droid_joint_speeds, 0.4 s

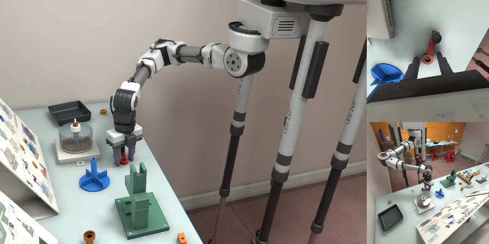R joints 68 79 -104 123 73 -84 128, 625 -28 12, 1 0 -100, -94 -34 -1, 45. Torso joints 639. Base. Camera 870 985 743, -36 -80 -48, -93 36 8

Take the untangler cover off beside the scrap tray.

[0.01, 0.03, 0.06, 0.02, 0.05, -0.04, 0.00, 0.58, 0.000, 0.000, 0.000, 0.000]
